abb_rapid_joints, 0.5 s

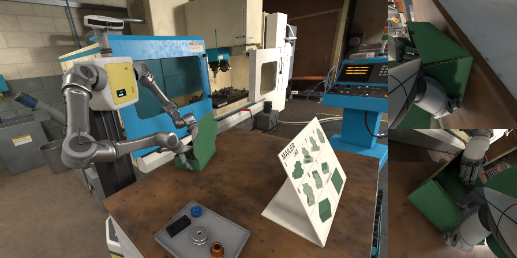R joints 30 47 -64 111 40 -40 -20, 548 -121 872, 33 -4 -94, 12 99 0, 22, tips 16 34 133, 25 74 135, 7 72 135, -11 69 132. L joints 13 33 -52 108 13 -37 -54, 574 96 872, 80 3 -59, 10 98 19, 4, tips 17 -41 134, 24 -61 133, 7 -60 135, -11 -58 129. Torso joints 874. Base. Camera 867 -887 1404, -33 87 -36, 94 32 -9
T_ROB_R: MoveAbsJ [30.2,46.9,-64.0,111.3,40.1,-40.1,-20.2], vmax, fine, tool0;
T_ROB_R: g_MoveTo 22.4;
T_ROB_R: Set_thumb [16.0,34.3,132.6];
T_ROB_R: Set_index [25.1,73.8,135.0];
T_ROB_R: Set_middle [6.8,72.1,134.7];
T_ROB_R: Set_ring [-11.0,69.4,132.0];
T_ROB_L: MoveAbsJ [13.4,33.1,-51.9,107.9,13.1,-36.6,-53.7], vmax, fine, tool0;
T_ROB_L: g_MoveTo 3.5;
T_ROB_L: Set_thumb [16.9,-40.5,133.6];
T_ROB_L: Set_index [23.9,-60.7,133.5];
T_ROB_L: Set_middle [6.8,-59.8,134.7];
T_ROB_L: Set_ring [-11.2,-58.2,129.5];
Set_torso [874.1];
Set_base [0.0,0.0,0.0];

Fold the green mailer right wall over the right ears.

T_ROB_R: MoveAbsJ [30.4,47.4,-64.0,111.1,40.7,-40.0,-20.4], vmax, fine, tool0;
T_ROB_R: g_MoveTo 0.0;
T_ROB_R: Set_thumb [13.3,53.0,126.6];
T_ROB_R: Set_index [23.2,55.8,130.1];
T_ROB_R: Set_middle [6.1,60.5,131.8];
T_ROB_R: Set_ring [-11.0,64.7,129.9];
T_ROB_L: MoveAbsJ [12.4,32.1,-51.5,106.6,10.4,-35.9,-54.2], vmax, fine, tool0;
T_ROB_L: g_MoveTo 0.2;
T_ROB_L: Set_thumb [21.1,-72.5,118.3];
T_ROB_L: Set_index [22.5,-46.2,127.7];
T_ROB_L: Set_middle [6.2,-51.1,130.0];
T_ROB_L: Set_ring [-11.1,-58.5,129.9];
